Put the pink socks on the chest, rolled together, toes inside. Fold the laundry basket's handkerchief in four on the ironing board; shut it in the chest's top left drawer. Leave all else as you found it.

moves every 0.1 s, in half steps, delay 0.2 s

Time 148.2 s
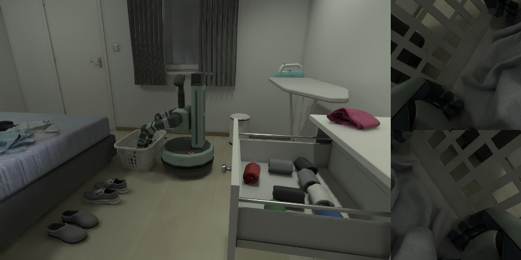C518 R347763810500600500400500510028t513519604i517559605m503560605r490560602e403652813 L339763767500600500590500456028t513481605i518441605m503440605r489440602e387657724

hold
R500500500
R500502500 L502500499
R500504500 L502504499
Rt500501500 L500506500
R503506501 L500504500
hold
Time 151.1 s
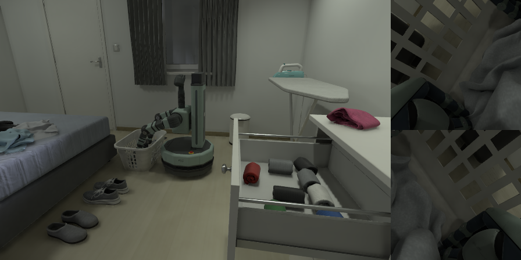C518 R347763810500600500400500510000t512530605i517542605m503540607r490538602e403653813 L338764768500600500590500456000t511469605i516457606m503459606r489462602e387658725

Rt502523492i499491496m501494496
R502506499t503524491i499489495m501492496
hold
hold
hold
R505484502t502522491 L506482499
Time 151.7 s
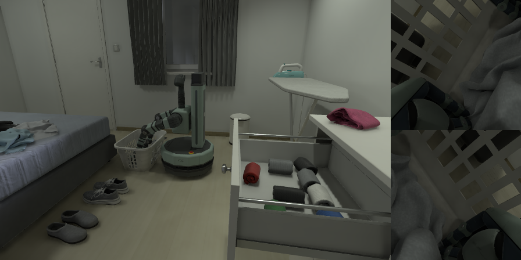C518 R347763810500600500400500510000t513532605i519542605m503540606r490538602e403653813 L338764767500600500590500456000t512468605i517457606m503459606r489462602e387658725

R507462501499502498500 L508458498
R506434503 L507430496
R514416506 L511416492500498500500
R526410511 L516410483
R532416513 L520416478
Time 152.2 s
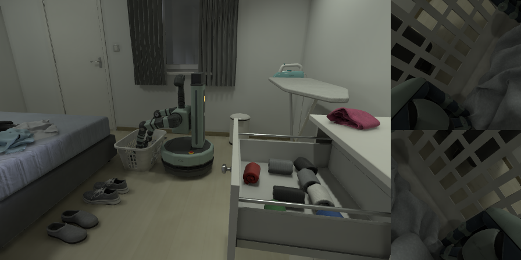C518 R349751811500600500401500511000t513532605i520542605m503541607r490538602e401638815 L340751766499600500590500457000t512468605i517457606m503459606r489462602e382643722

R531430511 L518430479
R524450507 L516448483
R514474504 L509472491
hold
hold
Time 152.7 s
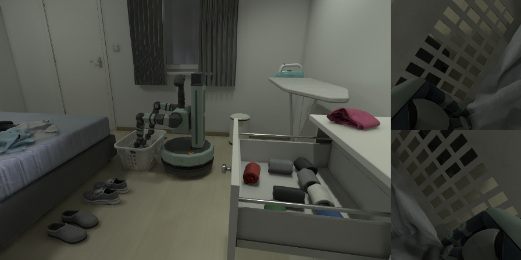C518 R356735813500600500401500511000t513532605i520542605m503541607r490538602e401622817 L344735762500600500590500457000t512468605i517457606m503459606r489462602e380627717

hold
R500498500
hold
L502500499
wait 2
L500500500
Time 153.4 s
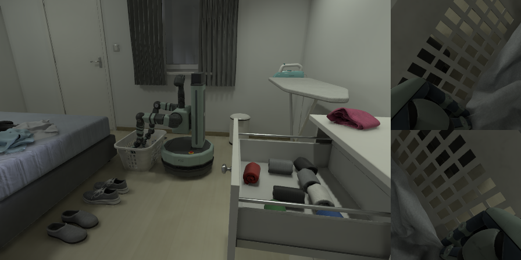C518 R356735813500600500401501511000t513532605i520542605m503541607r490538602e402620818 L344735761500600499590500457000t512468605i517457606m503459606r489462602e380626717

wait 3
R503496501 L502494499
R507476501499500498500 L505476497501498497500
R513452502497500495500 L510452493499496494500
R517426502498500492500 L515426490497492490500
R524410503499502489500 L520410487496490488500e513422473
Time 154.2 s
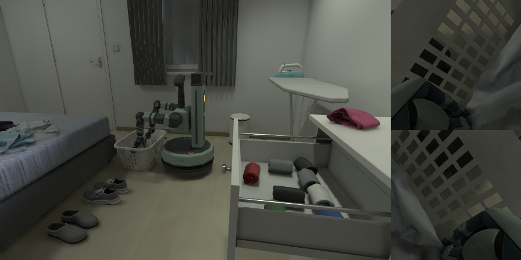C518 R357730813502600499401502511000t513532605i520542605m503541607r490538602e403615818 L345730761502600499591498458000t512468605i517457606m503459606r489462602e380622715

R529400503498502488500 L526400484498490488500
R532400501497502486500 L529400482497490486500
R539406493496502484500 L535404477494490485500
R548414484498502483500 L546412471493492483500
R555420475498504483500 L556420468495492482500
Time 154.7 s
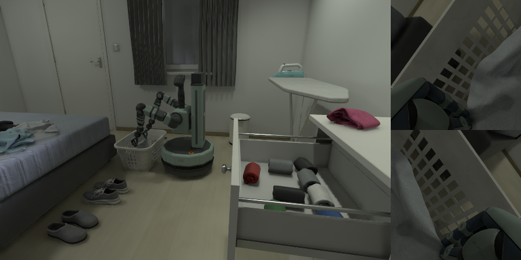C518 R366705813514599497402514512000t513533605i520542605m503541607r490538602e414591818 L353705756514599497594486468000t512468605i517457606m503459606r489462602e386600708

R558424469497504481500 L562426463495492482500
R562426467499504480500 L566426463492492481500
R564428466499504480500 L564428463492494481500
R562428467497506481500 L564430463494494480500
R558432469497506481500 L562432463495492482500
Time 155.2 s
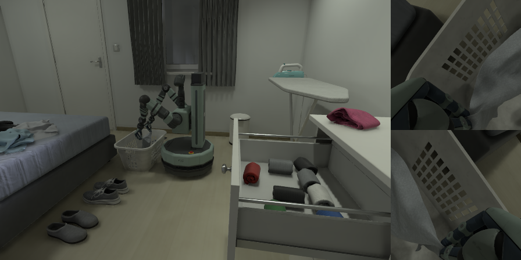C518 R383685805530595494406531515000t513533605i520542605m503541607r490538602e430572813 L370684746530595493592469476000t512468605i517457606m503459606r489462602e398582697

R549444474499504485500 L551444468494494485500
R535458481499502489500 L537458480496496488500
R519478490 L519478490
R507492496498500496500
R500500500499500498500
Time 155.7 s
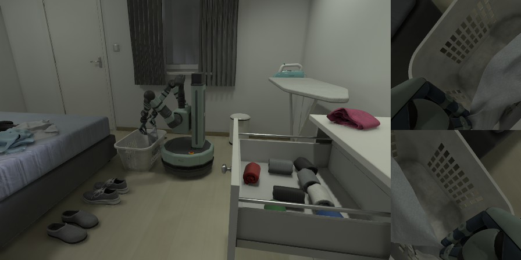C518 R394672799540591492411541518000t513533605i520542605m503541607r490538602e443565810 L382672739541591492589458481000t512468605i517458606m503459606r489462602e408574689

hold
hold
hold
R500498500 L502498499
R500492500e498494501 L502492499e494498497
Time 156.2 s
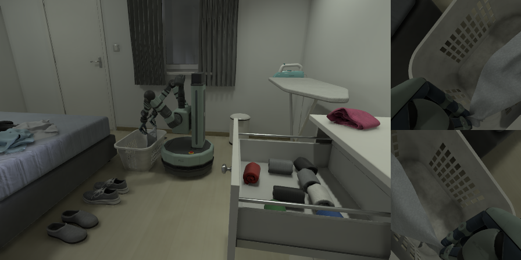C518 R394672799541591491411542518000t513533605i520542605m503541607r490538602e444564811 L382672739541591492589458482000t512468605i517458606m503459606r489462602e408574689

R501484502e498486501 L500484500e494490497
R503476501e498478501 L500476500e496480502
R502470499e497472499 L500470500e499472503
R500462500e497464499 L503462501e499464503
R500456500e498460501 L503456501e498460501
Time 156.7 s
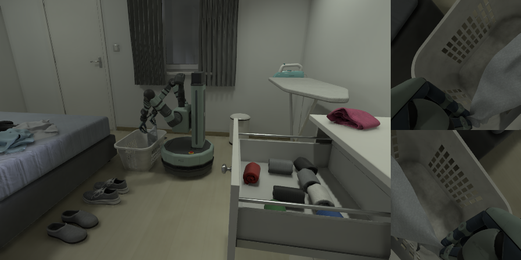C518 R394667799541591491411542518000t513533605i520542605m503541607r490538602e444560811 L382667739542591492589458482000t512468605i517458606m503459606r489462602e408570688

R500450500e503456501 L500450500e502456499
R502448499e505456502 L500448500e504456500
R502454499e503458501 L500452500e503458501
R503458501e497460499 L502458499e498460501
R501458502e497460499 L502458499e498460501
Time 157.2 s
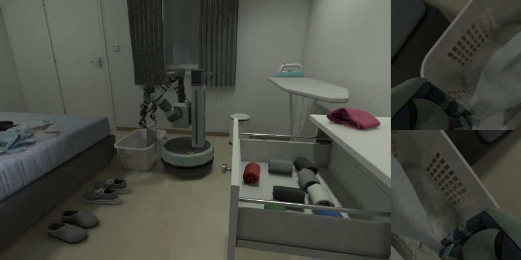C518 R394655799541591491411542518000t513533605i520542605m503541607r490538602e445550811 L382655739541591492589458482000t512468605i517458606m503459606r489462602e409560688

R500460500e496460500 L502458499e496460502
R500458500e496460500 L501458502e496460502
R502456499e498458501 L501458502e497460504
R502454499e500458500 L500454500e499458503
R503458501e497460499 L502456499e498458501
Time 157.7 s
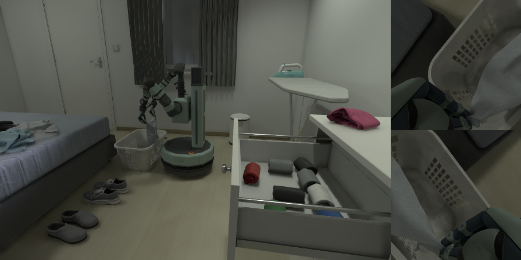C518 R394642799541591491411542518000t513533605i520542605m503541607r490538602e445537811 L382643739542591492589458482000t512468605i517458606m503459606r489462602e409547688

R501458502e497460499 L502456499e498458501
R500458500e496460500 L502458499e496460502
R500456500e498458501 L500456500e498458501
R502458499e498460501 L501458502e497460504
R503458501e498460501 L503460501e497460504
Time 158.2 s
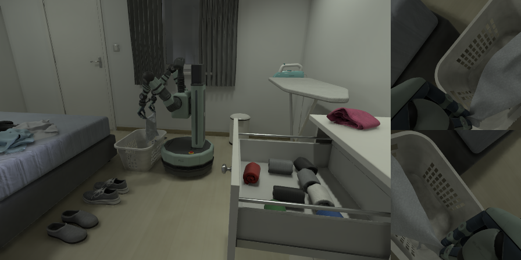C518 R394631799541591491411542518000t513533605i520542605m503541607r490538602e445525811 L382631739542591492589458482000t512468605i517458606m503459606r489462602e409535688

R501456502e498458501 L502456499e498458501
R500458500e496458500 L502458499e496458502
R502456499e496458500 L500456500e496458502
R502456499e497458499 L500456500e498458501
R500456500e500458500 L503454501e498458501
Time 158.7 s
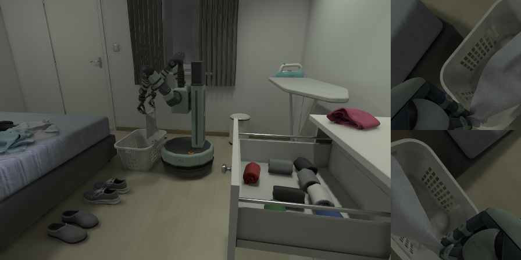C518 R394620799541591491411542518000t513533605i520542605m503541607r490538602e445513811 L382620739542591492589458482000t512468605i517458606m503459606r489462602e409524688

R500456500e498460501 L503456501e499458503
R503458501e498460501 L502458499e499460503
R503458501e497460499 L500458500e498460501
R502458499e497460499 L500458500e498460501
R500458500e497460499 L502458499e498460501
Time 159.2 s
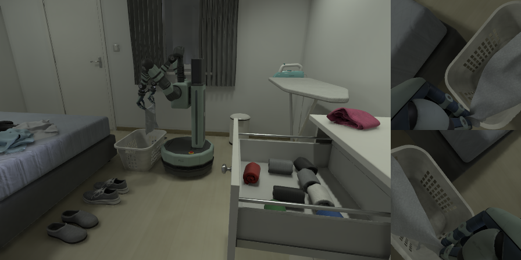C518 R394608799541591491411542518000t513533605i520542605m503541607r490538602e445502811 L382608739541591492589458482000t512468605i517458606m503459606r489462602e409512688

R501458502e496460500 L503458501e498460501
R503456501e498460501 L503456501e498460501
R502456499e498460501 L502456499e498460501
R502460499e496460500 L502458499e496460502
R502464499e491462500 L500464500e494462506
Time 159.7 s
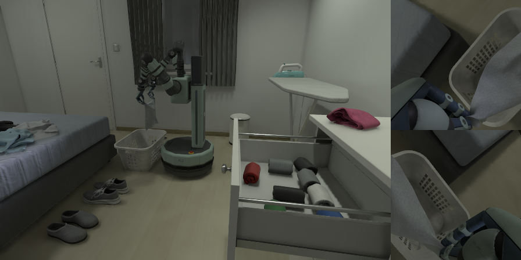C518 R394598799541591491411542518000t513533605i520542605m503541607r490538602e445493811 L382598739541591492589458482000t512468605i517458606m503459606r489462602e409503688

R503472501e488466499 L501472502e490466507
R501478502e491476500 L503480501e493476504
R501486502e496486500 L502486499e496486502
Re498496501 Le500496500
hold
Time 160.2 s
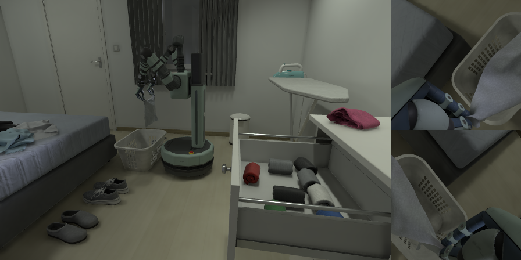C518 R394590799541591491411542518000t513533605i520542605m503541607r490538602e444483811 L382590739542591492589458482000t512468605i517458606m503459606r489462602e408493688

R502498499
hold
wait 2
R502494499 L503494501
R502488499e500490500 L503488501e498492501
R501480502e496482500 L503480501e496482502
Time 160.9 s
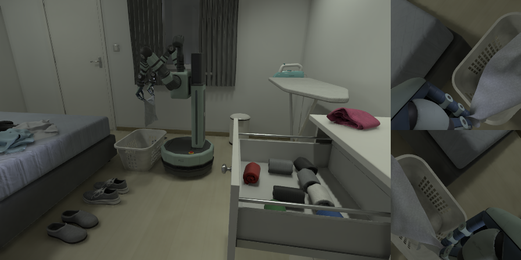C518 R394590799541591491411542518000t513533605i520542605m503541607r490538602e444482811 L382590739541591492589458482000t512468605i517458606m503459606r489462602e408493688

R501472502e496474500 L502472499e496474502
R502466499e496468500 L502466499e497468504
R502460499e498462501 L502460499e499462503
R503452501e503458501 L503452501e501458502
R503446501e507456501 L501446502e504456500
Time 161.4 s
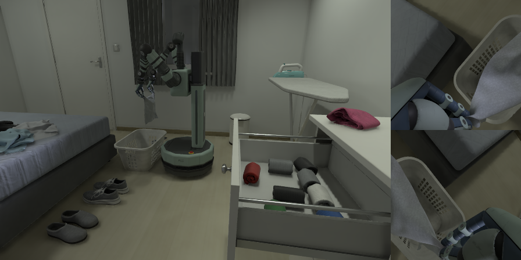C518 R394582799541591491411542518000t513533605i520542605m503541607r490538602e444475811 L382582739541591492589458482000t512468605i517458606m503459606r489462602e408485688

R503448501e504458500 L500448500e503456501
R500456500e497460499 L502456499e498460501
R500460500e494462501 L502460499e496462502
R500460500e496460500 L503460501e496460502
R503458501e497460499 L503458501e497460504
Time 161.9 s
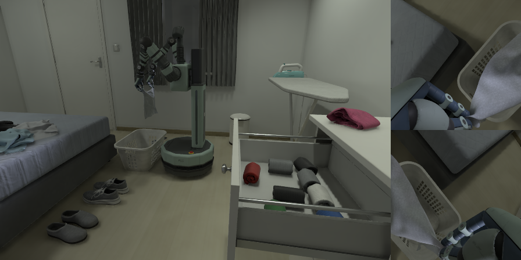C518 R394569799541591491411542518000t513533605i520542605m503541607r490538602e445463811 L382569739541591492589458482000t512468605i517458606m503459606r489462602e409473688

R503456501e498458501 L503456501e499458503
R503454501e498458501 L502454499e498458501
R502456499e496458500 L500456500e496460502
R502456499e497458499 L501456502e496458502
R502456499e498458501 L503456501e499458503
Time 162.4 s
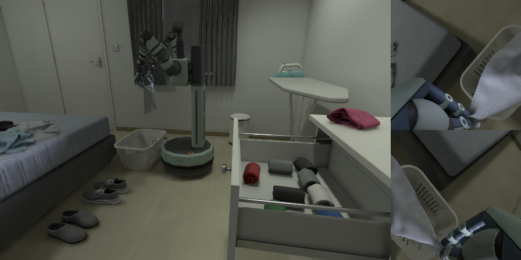C518 R394557799541591491411542518000t513533605i520542605m503541607r490538602e445451811 L382557739541591492589458482000t512468605i517458606m503459606r489462602e409461688

R503456501e498460501 L502456499e499458503
R503458501e496460500 L502458499e498460501
R503458501e497460499 L503456501e498460501
R502458499e497460499 L503456501e498460501
R502460499e496460500 L502460499e496460502
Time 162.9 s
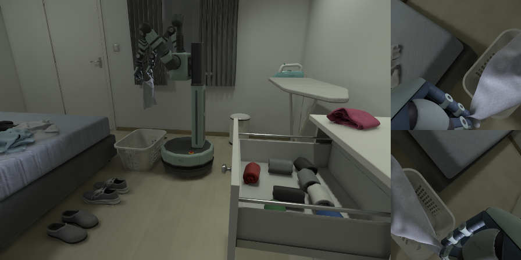C518 R394546799541591491411542518000t513533605i520542605m503541607r490538602e445440811 L382546739541591492589458482000t512468605i517458606m503459606r489462602e409450688

R503456501e496460500 L502458499e496460502
R501454502e498458501 L503456501e499458503
R501458502e496460500 L503458501e499460503
R503460501e496462500 L503458501e498460501
R502458499e498460501 L502456499e498460501
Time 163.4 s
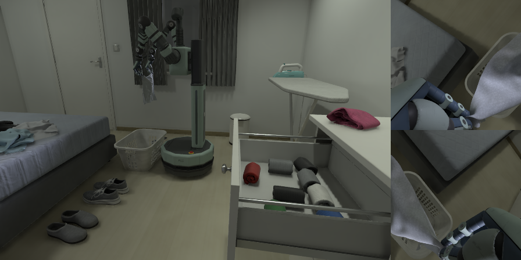C518 R394534799541591491411542518000t513533605i520542605m503541607r490538602e445428811 L382535739541591492589458482000t512468605i517458606m503459606r489462602e409438688

R502456499e498460501 L502456499e498460501
R502458499e496460500 L502460499e496460502
R503458501e496460500 L503458501e496460502
R503456501e497460499 L503456501e499458503
R503456501e498458501 L503454501e499458503
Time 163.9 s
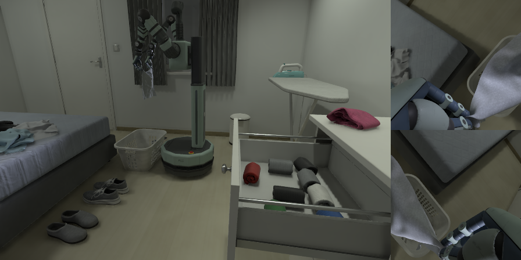C518 R394524799541591491411542518000t513533605i520542605m503541607r490538602e445419811 L382525739541591492589458482000t512468605i517458606m503459606r489462602e409429688

R503458501e496460500 L503458501e496460502
R502458499e496460500 L503458501e496460502
R502460499e496460500 L502460499e496460502
R503466501e491462500 L502466499e493464504
R503474501e488470499 L502474499e491470505
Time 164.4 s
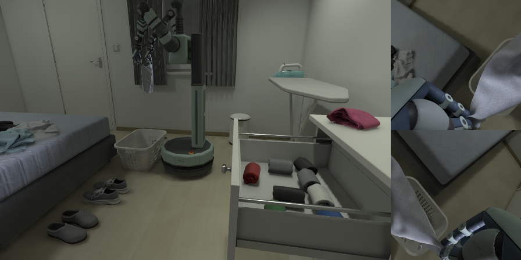C518 R394512799541591491411542518000t513533605i520542605m503541607r490538602e445406811 L382512739541591492589458482000t512468605i517458606m503459606r489462602e409416688

R503482501e491480500 L503482501e493480504
R503490501 L503490501
hold
hold
R502496499 B499501502
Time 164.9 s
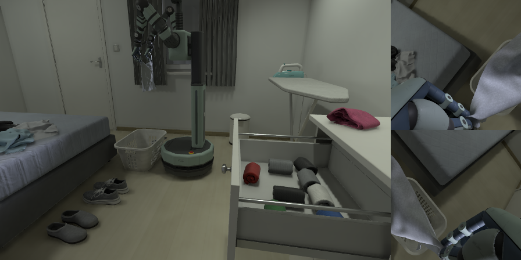C518 R394508799541591491411542518000t513533605i520542605m503541607r490538602e444401811 L382508739542591492589458482000t512468605i517458606m503459606r489462602e408411688

B494506508
B486512518
B478519528
B471526537
B464531545
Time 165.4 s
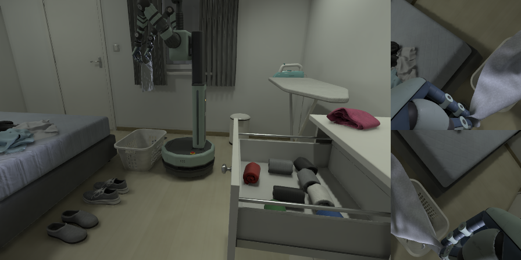C518 R395509793542590492411543514000t513533605i520542605m503541607r490538602e445401807 L385508733542590493589457485000t512468605i517458606m503459606r489462602e412411683

B459535552
L502498499 B454538557
B451541562
B448543565
B447544566
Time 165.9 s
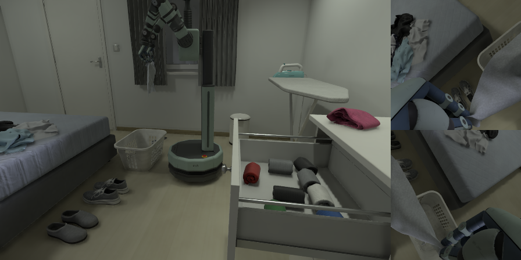C518 R410508749542591502409542495000t513533605i520542605m503541607r490538602e456401773 L412508688542591502590458504000t512468605i517458606m503459606r489462602e451411645

B448543566
B450541563
B452539560
B457536555
B463532548
